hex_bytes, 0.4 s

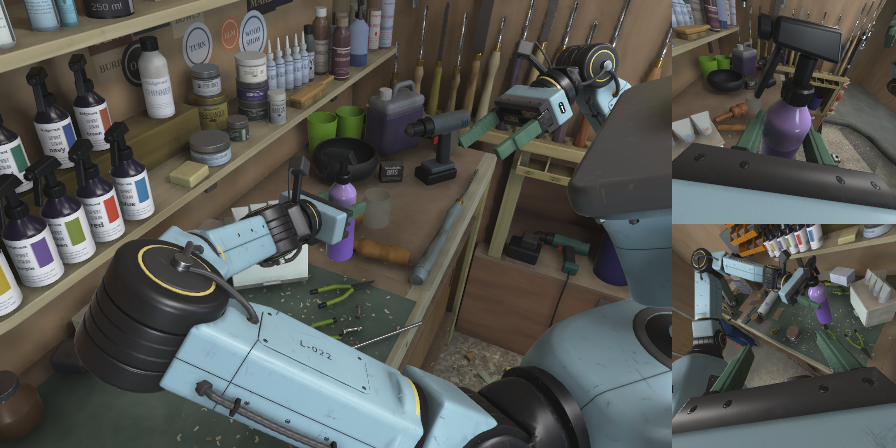R 242 342 698, -78 48 -40, -30 28 91, 88. L 31 469 717, 54 26 80, 83 1 -56, 47. Camera 780, 2 58 81, 100 -3 0

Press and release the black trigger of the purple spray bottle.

742A22A519648B65854A2729A0E999480808909A89
